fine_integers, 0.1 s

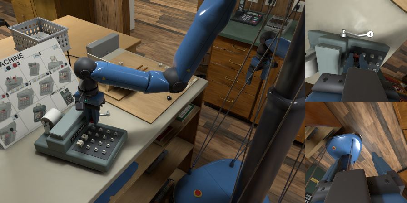R 209 -214 876, 0 0 -100, 0 -100 0, 94. L 206 646 942, 1 0 -100, -72 -69 0, 18. Base. Camera -570 818 1636, 69 -38 -62, -46 -89 3
20948,-21376,87557,31403,16,-11,9400,20598,64578,94250,28887,-12341,106,1836,0,0,0

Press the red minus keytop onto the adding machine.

20946,-21438,87540,31405,18,-13,9400,20482,64923,93221,28843,-12481,39,35,3,-12,-3
